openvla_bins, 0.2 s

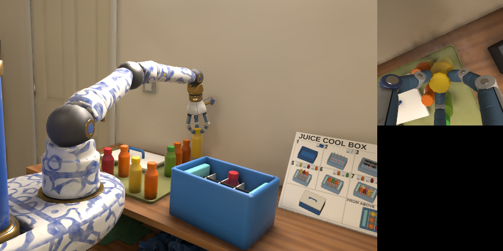R 41 20 1350, 6 89 45, 7 44 -89, 28, tips 0 -23 145, 18 11 145, -18 11 144. Base. Camera 493, 6 -98 -20

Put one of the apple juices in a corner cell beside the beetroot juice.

131 91 120 133 127 125 23 128 128 128 128 128 128 128 128 128 128 128 128
